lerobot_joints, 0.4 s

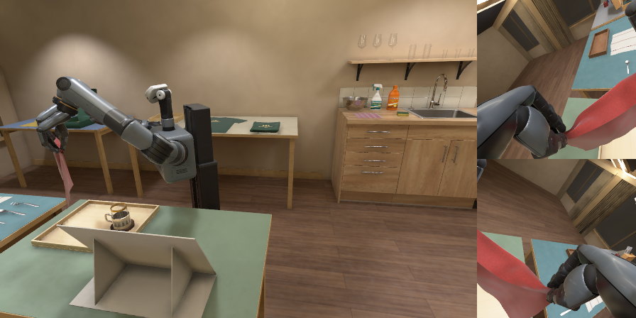R joints 108 38 -53 92 78 -102 67, 546 57 410, 1 -1 -100, 99 13 1, 0, tips 16 34 125, 24 48 124, 6 49 126, -13 47 121. L joints 98 88 -51 91 -91 98 -147, 517 269 414, 2 1 -100, -99 -12 -2, 0, tips 17 -30 123, 23 -45 123, 6 -46 124, -13 -48 121. Torso joints 531. Base. Camera 366 1393 704, -43 -83 -36, -88 47 -3
{"right_j1.pos": 108.2, "right_j2.pos": 38.0, "right_j3.pos": -53.5, "right_j4.pos": 91.8, "right_j5.pos": 77.7, "right_j6.pos": -101.9, "right_j7.pos": 66.9, "right_grip.pos": 0, "right_thumb_x.pos": 16.1, "right_thumb_y.pos": 34.2, "right_thumb_z.pos": 124.8, "right_index_x.pos": 23.5, "right_index_y.pos": 47.7, "right_index_z.pos": 124.0, "right_middle_x.pos": 5.6, "right_middle_y.pos": 48.9, "right_middle_z.pos": 125.6, "right_ring_x.pos": -12.6, "right_ring_y.pos": 47.3, "right_ring_z.pos": 120.5, "left_j1.pos": 97.9, "left_j2.pos": 88.2, "left_j3.pos": -50.8, "left_j4.pos": 91.0, "left_j5.pos": -90.7, "left_j6.pos": 97.7, "left_j7.pos": -146.8, "left_grip.pos": 0, "left_thumb_x.pos": 17.0, "left_thumb_y.pos": -29.5, "left_thumb_z.pos": 122.8, "left_index_x.pos": 23.3, "left_index_y.pos": -45.4, "left_index_z.pos": 123.1, "left_middle_x.pos": 5.6, "left_middle_y.pos": -46.2, "left_middle_z.pos": 124.0, "left_ring_x.pos": -12.6, "left_ring_y.pos": -47.5, "left_ring_z.pos": 121.3, "t1.pos": 531.3, "forward.pos": 0.0, "left.pos": 0.0, "turn_left.pos": 0.0}

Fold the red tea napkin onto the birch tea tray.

{"right_j1.pos": 108.2, "right_j2.pos": 38.0, "right_j3.pos": -53.5, "right_j4.pos": 91.8, "right_j5.pos": 77.7, "right_j6.pos": -101.9, "right_j7.pos": 67.0, "right_grip.pos": 0, "right_thumb_x.pos": 18.0, "right_thumb_y.pos": 46.6, "right_thumb_z.pos": 121.2, "right_index_x.pos": 23.2, "right_index_y.pos": 44.0, "right_index_z.pos": 122.7, "right_middle_x.pos": 5.6, "right_middle_y.pos": 45.6, "right_middle_z.pos": 123.9, "right_ring_x.pos": -12.1, "right_ring_y.pos": 47.2, "right_ring_z.pos": 120.5, "left_j1.pos": 97.9, "left_j2.pos": 88.2, "left_j3.pos": -50.8, "left_j4.pos": 91.0, "left_j5.pos": -90.7, "left_j6.pos": 97.7, "left_j7.pos": -146.8, "left_grip.pos": 0, "left_thumb_x.pos": 17.8, "left_thumb_y.pos": -34.1, "left_thumb_z.pos": 121.8, "left_index_x.pos": 23.5, "left_index_y.pos": -42.8, "left_index_z.pos": 122.6, "left_middle_x.pos": 5.6, "left_middle_y.pos": -45.7, "left_middle_z.pos": 123.7, "left_ring_x.pos": -12.1, "left_ring_y.pos": -47.5, "left_ring_z.pos": 121.3, "t1.pos": 531.3, "forward.pos": 0.0, "left.pos": 0.0, "turn_left.pos": 0.0}
